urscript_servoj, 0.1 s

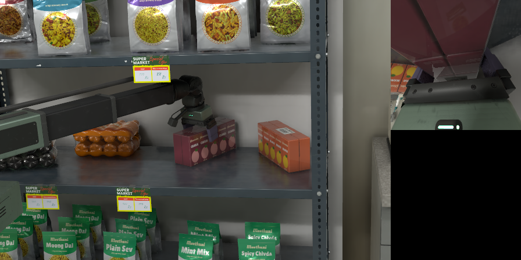R joints 33 219 219 1 -77 -3, 791 -473 81, 20 -12 -97, 49 87 0, 94. Torso joints 690. Base. Camera -1288 -938 712, 94 22 -28, 21 -98 -6
servoj([0.5707, 0.219, 0.219, 0.0118, -1.3377, -0.0580])
rq_move(0)
set_torso([0.690])
set_base([0.000, 0.000, 0.0000])

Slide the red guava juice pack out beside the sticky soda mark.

servoj([0.5694, 0.227, 0.227, 0.0117, -1.3343, -0.0572])
